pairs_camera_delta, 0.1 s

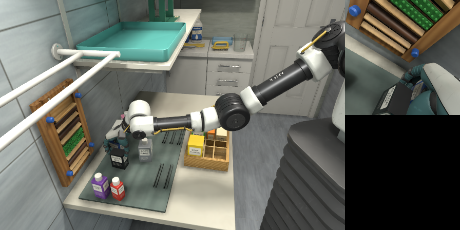R -215 149 923, 2 84 54, -95 -15 27, 54, tips 15 13 124, 24 82 125, 6 82 125, -10 40 64, -21 39 58. Base. Camera 696, -2 -84 -54

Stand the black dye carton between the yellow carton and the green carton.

position x=+1 y=-1 z=+0 grip=-15 thumb thumb_x=+1 thumb_y=+18 thumb_z=-2 index index_x=-1 index_y=-10 index_z=+0 middle middle_x=+0 middle_y=-9 middle_z=-1 ring ring_x=+0 ring_y=+0 ring_z=-3 little little_x=+1 little_y=+1 little_z=-2 | base forward=+0 left=+0 turn_left=+0.0
